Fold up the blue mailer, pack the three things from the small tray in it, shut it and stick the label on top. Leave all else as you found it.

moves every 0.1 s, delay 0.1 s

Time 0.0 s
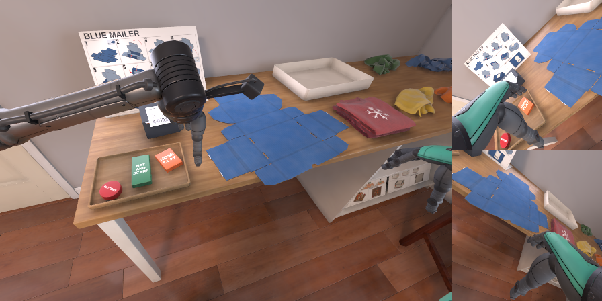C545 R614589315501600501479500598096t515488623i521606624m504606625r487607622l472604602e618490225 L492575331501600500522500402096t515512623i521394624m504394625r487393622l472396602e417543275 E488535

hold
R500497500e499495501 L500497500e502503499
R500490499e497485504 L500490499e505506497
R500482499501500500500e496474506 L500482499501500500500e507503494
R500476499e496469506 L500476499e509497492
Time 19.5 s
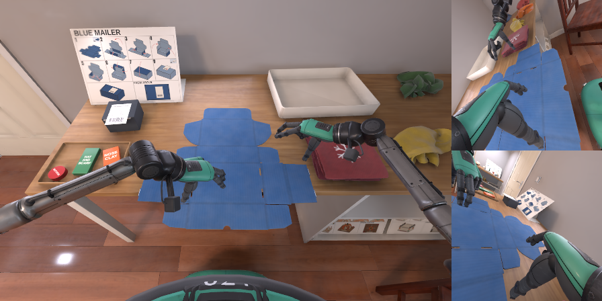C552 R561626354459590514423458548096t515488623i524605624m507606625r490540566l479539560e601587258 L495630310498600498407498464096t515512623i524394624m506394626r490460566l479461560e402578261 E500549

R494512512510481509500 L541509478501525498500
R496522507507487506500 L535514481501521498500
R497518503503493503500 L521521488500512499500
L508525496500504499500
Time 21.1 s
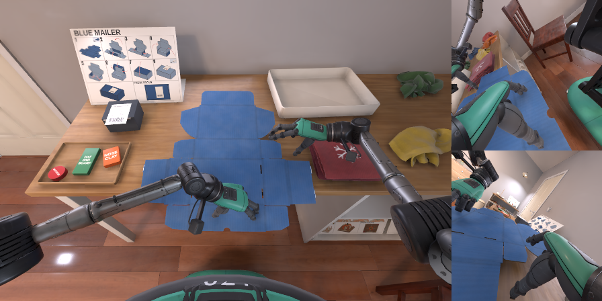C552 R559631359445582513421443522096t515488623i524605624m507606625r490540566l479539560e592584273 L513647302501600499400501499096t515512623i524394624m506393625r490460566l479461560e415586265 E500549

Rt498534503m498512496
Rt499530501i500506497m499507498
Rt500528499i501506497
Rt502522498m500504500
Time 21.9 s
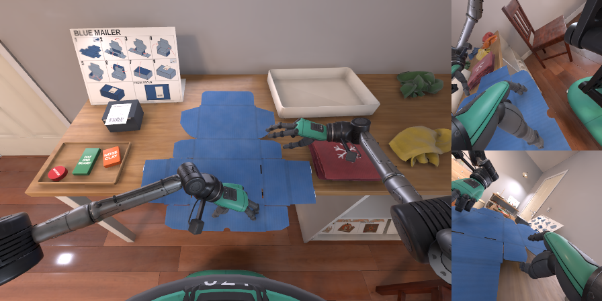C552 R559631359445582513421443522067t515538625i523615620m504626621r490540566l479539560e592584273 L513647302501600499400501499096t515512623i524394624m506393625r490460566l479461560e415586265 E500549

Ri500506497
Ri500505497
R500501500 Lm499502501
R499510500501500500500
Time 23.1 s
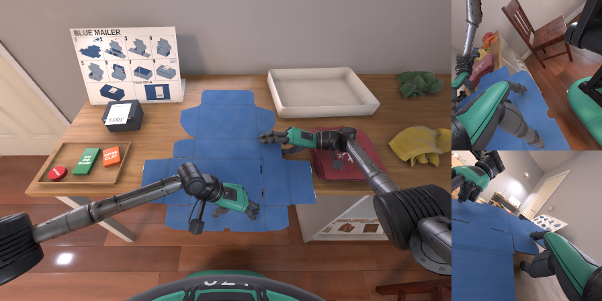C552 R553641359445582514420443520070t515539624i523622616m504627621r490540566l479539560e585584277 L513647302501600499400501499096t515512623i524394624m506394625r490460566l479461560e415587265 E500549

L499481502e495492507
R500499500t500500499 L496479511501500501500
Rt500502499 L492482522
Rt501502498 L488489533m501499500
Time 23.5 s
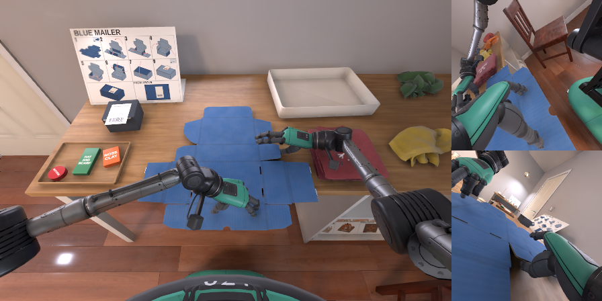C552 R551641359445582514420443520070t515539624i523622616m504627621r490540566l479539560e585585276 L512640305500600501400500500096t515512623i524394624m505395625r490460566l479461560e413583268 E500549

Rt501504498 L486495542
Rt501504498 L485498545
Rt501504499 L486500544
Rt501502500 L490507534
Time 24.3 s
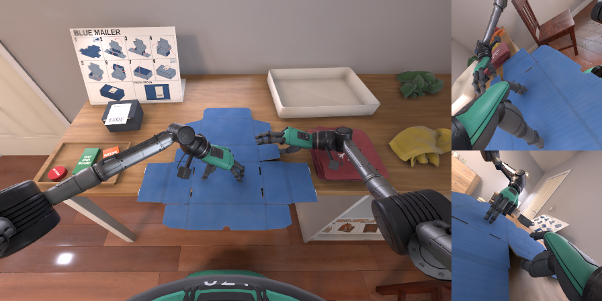C552 R551641359445582514420443520068t515541625i523622616m504627621r490540566l479539560e585585276 L504641331500600500400500500096t515512623i524394624m507394625r490460566l479461560e420581276 E500549

Rt498496500
Rt497492500 L499501500
Rt496488500 L499503500m499499500
Rt496488500 L500506500
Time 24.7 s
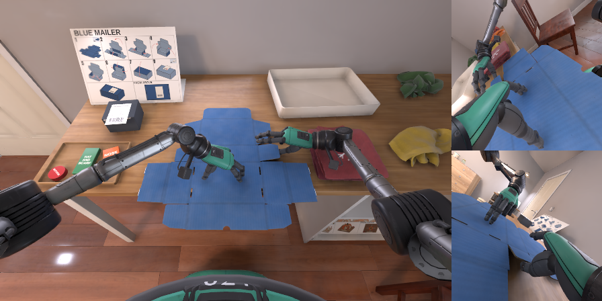C552 R551641359445582514421443520072t513537625i523622616m504627621r490540566l479539560e585585276 L504641331500600500400500500096t515512623i524394624m507394625r490460566l479461560e420581276 E500549

Rt497493499 L500507500
Rt499502498 L500508500
Rt502511497 L500510499
Rt504513498 L500511499m500500501
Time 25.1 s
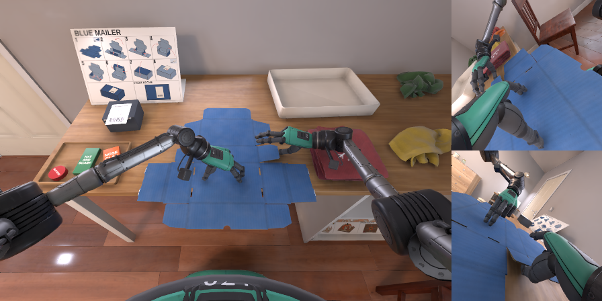C552 R551641359445582514420443520075t511535623i523622616m504627621r490540566l479539560e585585276 L504643331502600501400502500096t515512623i524394624m506393624r490460566l479461560e420581276 E500549

Rt504511498 L499512499
Rt504507498 L499512499
Rt504505498 L499513499
Rt504505498 L499514498m499499502
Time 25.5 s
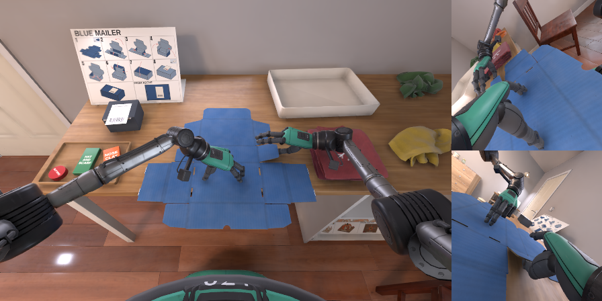C552 R551641359445582514420443520064t515545621i523622616m504627621r490540566l479539560e585585277 L504643332503600501400503500096t515514623i524394624m507395624r490460566l479461560e420582276 E500549

Lt500498501
Lm498498502
Lt500497501
Rt500503499 Lt500496501m498497502
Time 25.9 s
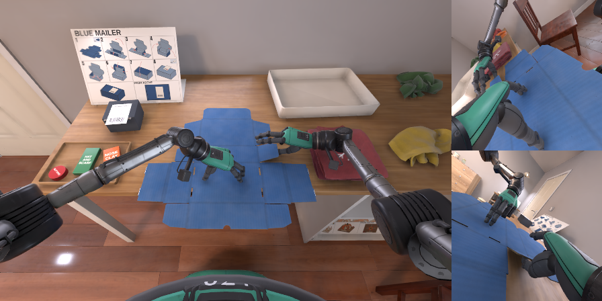C552 R551641359445582514420443520062t517548620i523622616m504627621r490540566l479539560e585585277 L504643332503600502400503500096t515514622i524394624m507395624r490460566l479461560e420582276 E500549

Rt499503499
R498500501500500499500 Lm498497503
R492496499498500494500t499502499 Lt500495502m498497503
R487491498498499491500 L499515499
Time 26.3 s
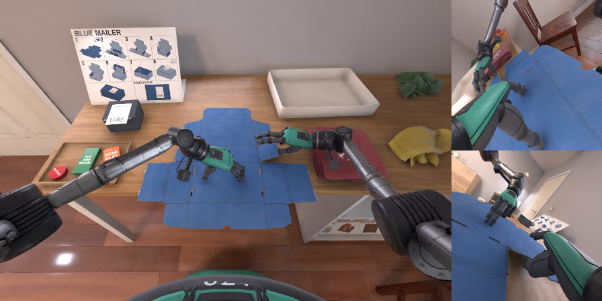C552 R551641359446583514419444520061t516549620i523622616m504627621r490540566l479539560e586586274 L504643332504600502400504500096t515514622i524394624m507395625r490460566l479461560e420582275 E500549

R486486498498498493500 L499515499m498496502
R488484501499498496500 Lm498496501
R486486502499497497500t501502499
R484489503499497496500t502502499
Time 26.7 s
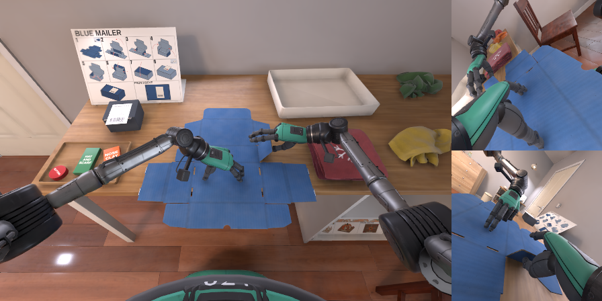C552 R545635358454588511414453519061t515548620i523622616m504627621r490540566l479539560e588587272 L504643332504600502400504500096t515513623i524394624m507394626r490460566l479461560e420582276 E500549

R482492503499497496500 Lt499495501
R481495502499497497500 Lm497496500
R480499502499497497500
R479503503499497497500 Lm497496500
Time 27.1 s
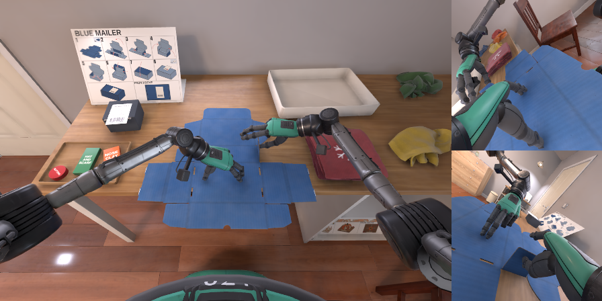C552 R537632358459591508410459515061t516549620i523622616m504627621r490540566l479539560e586587274 L504643332504600502400504500096t515513623i524394624m507394625r490460566l479461560e420582276 E500549

R481508503500497496500 L500514499
R483511502500497496500
R486514501499497496500t499502500 Lm497496501
R487517501499497497500t499501500 Lt500495501
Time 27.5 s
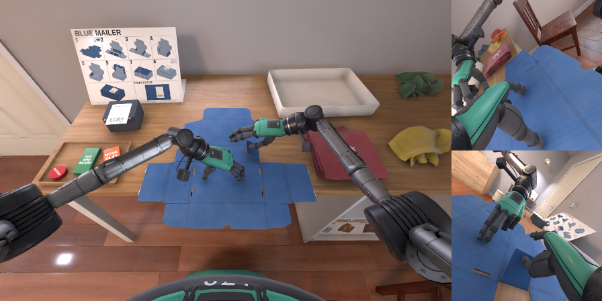C552 R529635358464593505407464512060t517549619i523622616m504627621r490540566l479539560e581586277 L504643332503600502400503500096t515513623i524394624m507394625r490460566l479461560e420582276 E500549

R491519502500498497500
R495518502500499498500t499501499 L500514499
R499511502
Lm497496502
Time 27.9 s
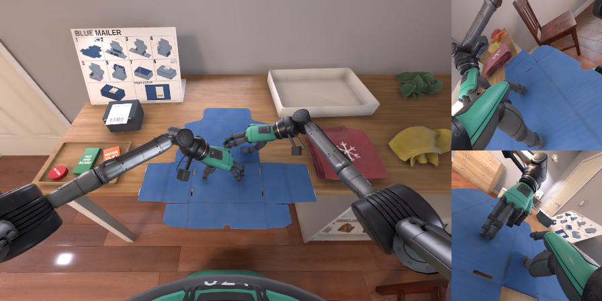C552 R525642358468594504406467509058t516552618i523622616m504627621r490540566l479539560e577586279 L504643332503600502400503500096t515512623i524394624m506393625r490460566l479461560e420582276 E500549

Rt500499501
R502495502499499501500t501498501
R505478502499498502500t502498501e512496500
R508463502500498503500e518495499
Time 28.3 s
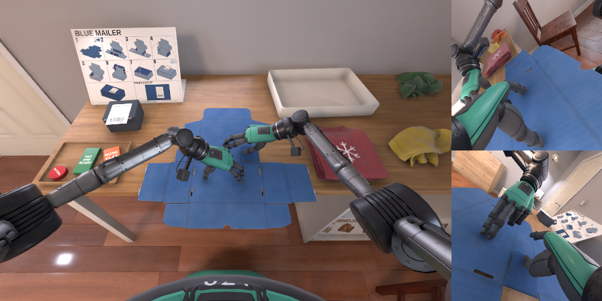C552 R526640358467594503406467509059t516551619i523622616m504627621r490540566l479539560e579585279 L504643332504600502400504500096t515511623i524394624m506393626r490460566l479461560e420582276 E500549

R510457500500497503500t503499501
R517461496500497504500t506499501
R532474486500497506500t507499501 Lt500497500m497496500
R545487475499497507500t506499500
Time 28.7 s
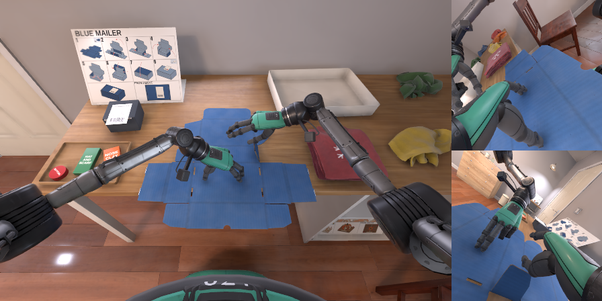C552 R531622356462593503408462504060t521549620i523622616m504627621r490540566l479539560e589584276 L504643332504600502400504500096t515511623i524394624m506393626r490460566l479461560e420582276 E500549

R551496467499498507500
R548502461499498507500 Lt500496501
R540508453500499507500 Lm497497501
R532512447499499507500
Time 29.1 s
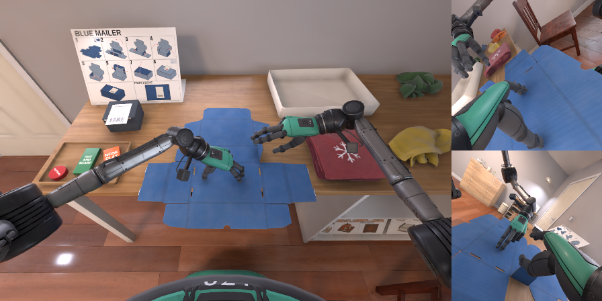C552 R550620340453589502411453501061t525549620i523622616m504627621r490540566l479539560e602587258 L504643332503600502400503500096t515512622i524394624m506394625r490460566l479461560e420582276 E500549

R525516442499500506500e525501444
R520519440499500506500e521497442
R518520440499500505500
R515522447499500505500
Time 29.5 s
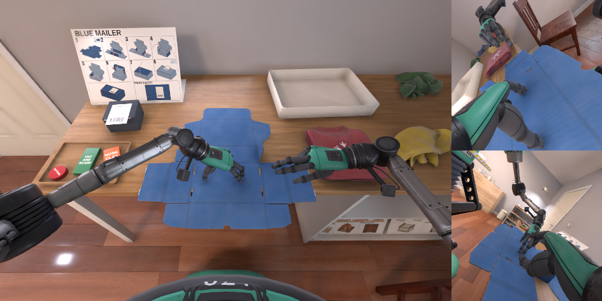C552 R559626315446584502416446500061t525549620i523622616m504627621r490540566l479539560e611587234 L504643332503600502400503500096t515512622i524394624m506394625r490460566l479461560e420582276 E500549

R510529461 Lt501495501
R506536477499500502500
R502538490 Lm497496501
R498536496
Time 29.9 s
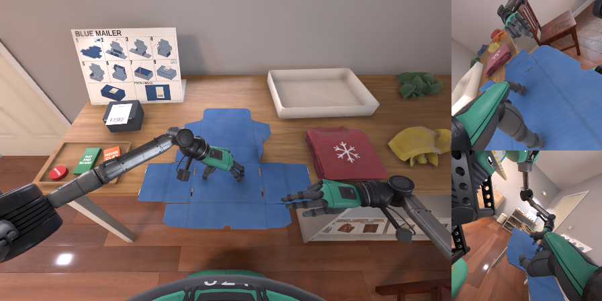C552 R563639300443582502418443501061t525549620i523622616m504627621r490540566l479539560e609588225 L504643332503600502400503500096t515512622i524394624m506393625r490460566l479461560e420582276 E500549

R493529499
R488520500
R482510501
R478502502
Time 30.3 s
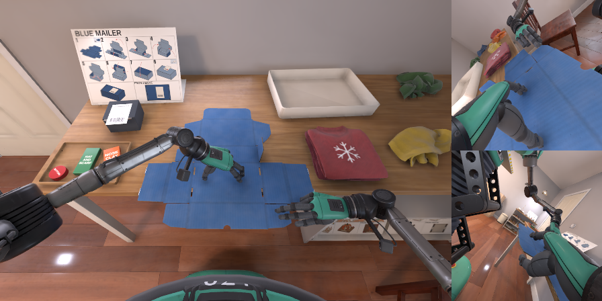C552 R559649299443582501418443501061t525549620i523622616m504627621r490540566l479539560e605592226 L504643332503600502400503500096t515512622i524394624m506393625r490460566l479461560e420582276 E500549

R478496503500500499500
R482492502500500498500e502499498 Lm498497501
R487487502500500497500t498501500
R492483502500500495500t495501500
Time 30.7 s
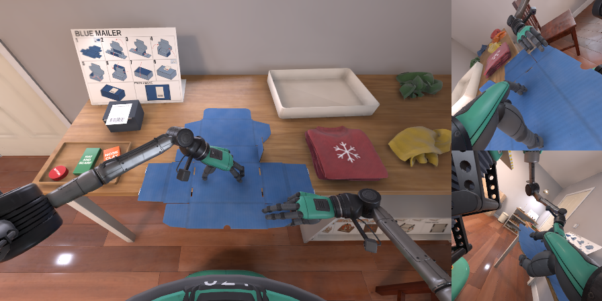C552 R550647299445583501417445501061t525548620i523622616m504627621r490540566l479539560e605592225 L504643332503600502400503500096t515512622i524394624m506393625r490460566l479461560e420582276 E500549

R494481502500500495500
R494480502499500496500t496502499
R492482502499500496500t497502499 Lm497497501
R490483503500500496500t497503499
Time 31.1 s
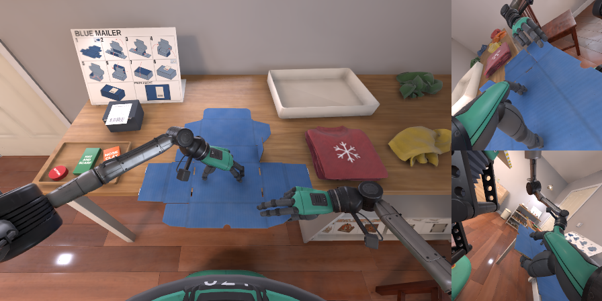C552 R547639298451587501413451501062t520547620i523622616m504627621r490540566l479539560e609589224 L504643332503600502400503500096t515512622i524394624m506393625r490460566l479461560e420582276 E500549

R487485503500500497500
R485488503500500497500
R482491502500500497500t498503499
R481495502500500497500t498503498
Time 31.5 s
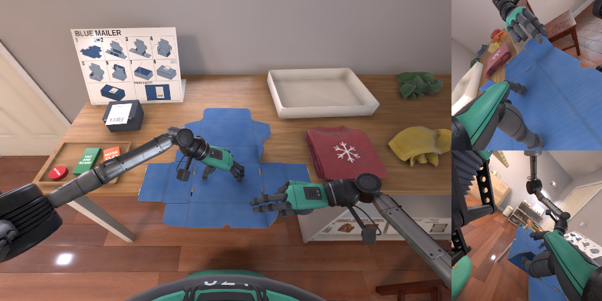C552 R541633299456590501410456500062t517548621i523622616m504627621r490540566l479539560e609588225 L504643332503600502400503500096t515512622i524394624m506393625r490460566l479461560e420582276 E500549

R480499502499500497500
R481502503500500496500
R481506502500500496500
R482510502500500497500
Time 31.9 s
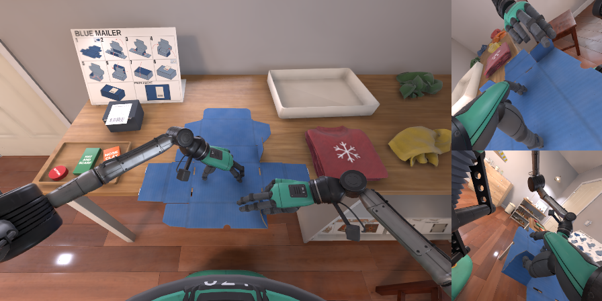C552 R532633299461592501408461500060t516550619i523622616m504627621r490540566l479539560e607590228 L504643332503600502400503500096t515512622i524394624m506393625r490460566l479461560e420582276 E500549

R484513502500500497500
R487515502500500497500
R491517502499500497500
R494516502t501500500
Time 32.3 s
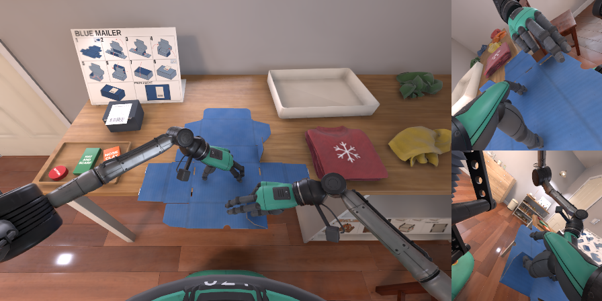C552 R526639299466594501406466501059t516550619i523622616m504627621r490540566l479539560e604593230 L504643332503600502400503500096t515512622i524394624m506393625r490460566l479461560e420582276 E500549

R497509501500500499500
R500504501
hold
Rt501499501
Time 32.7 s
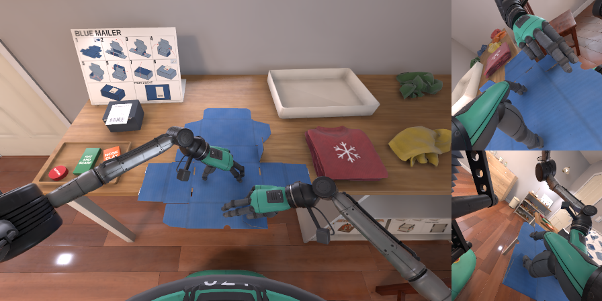C552 R525642299468595501405468501059t516551618i523622616m504627621r490540566l479539560e603594231 L504643332503600502400503500096t515512622i524394624m506393625r490460566l479461560e420582276 E500549

hold
hold
R502501503
hold
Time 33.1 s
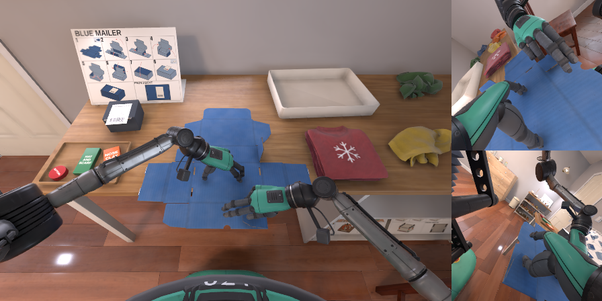C552 R525642299467595501405467501059t517551619i523622616m504627621r490540566l479539560e603594231 L504643332503600502400503500096t515512622i524394624m506393625r490460566l479461560e420582276 E500549

Rt499500500
hold
Rt498500500
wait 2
Lm497498501
hold
Rt500499500
Rt501499500
hold
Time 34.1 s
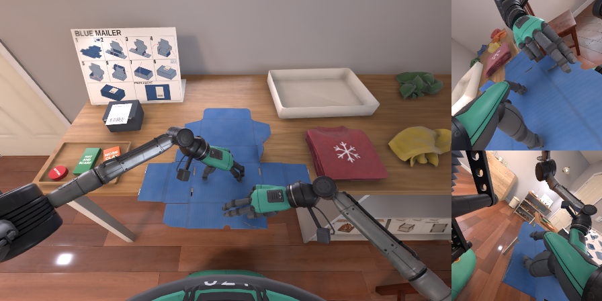C552 R525642299468595501405468501059t516551619i523622616m504627621r490540566l479539560e603594231 L504643332503600502400503500096t515512622i524394624m506393625r490460566l479461560e420582276 E500549

Lm497498502
hold
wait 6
R505483503500501502500 Lm497497501
R510464503500502503500
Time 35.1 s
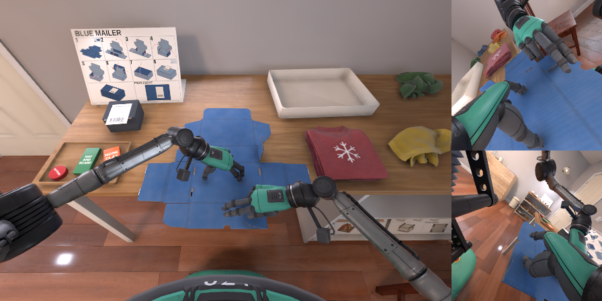C552 R525639299467594501406467501059t517550619i523622616m504627621r490540566l479539560e604593230 L504643332504600502400504500096t515512622i524394624m506394626r490460566l479461560e420582276 E500549

R513456504500503503500t502500501
R518458505500504504500t506499501
R535471508500506506500t507499501
R554484511500509507500t506499500
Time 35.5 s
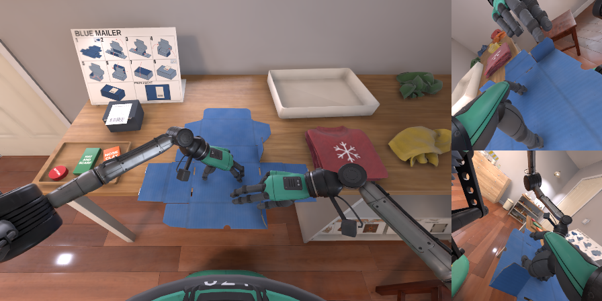C552 R534622301461592504408461506060t521549620i523622616m504627621r490540566l479539560e611587227 L504643332504600502400504500096t515512622i524394624m506394625r490460566l479461560e420582276 E500549

R565493513500510507500
R567499514500511507500
R566506515500511507500t501500500 Lm497497500
R565513516501511506500
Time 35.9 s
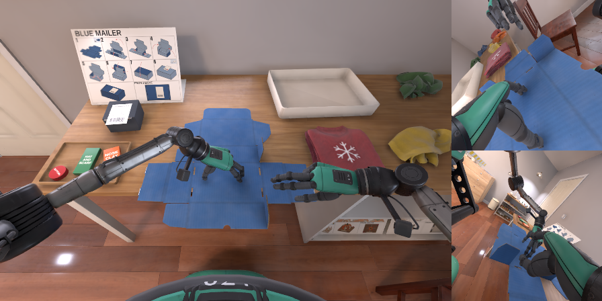C552 R560620306453587512415451520061t525549620i523622616m504627621r490540566l479539560e614582218 L504643332503600502400503500096t515512622i524394624m506394625r490460566l479461560e420582276 E500549

R562522517501511505500
R555529517500510504500
R540536514500507502500
R525540509500505501500
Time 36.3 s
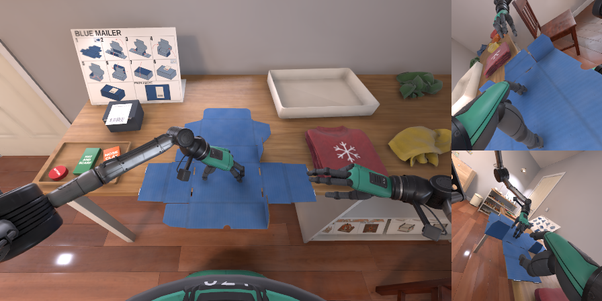C552 R583630313449584520422445530061t525549620i523622616m504627621r490540566l479539560e611586221 L504643332503600502400503500096t515512622i524394624m506394624r490460566l479461560e420582276 E500549

R512540505 Lm497497502
R502538503
R494532503
R488524502e494506506
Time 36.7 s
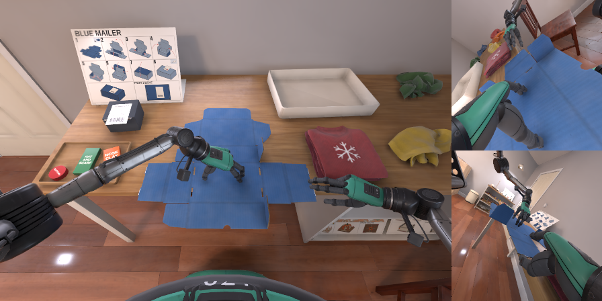C552 R585646315449583521423445532061t525549620i523622616m504627621r490540566l479539560e607591227 L504643332503600502400503500096t515512622i524394624m506394625r490460566l479461560e420582276 E500549

R482513502
R477503503
R474498503
R476495503500499499500
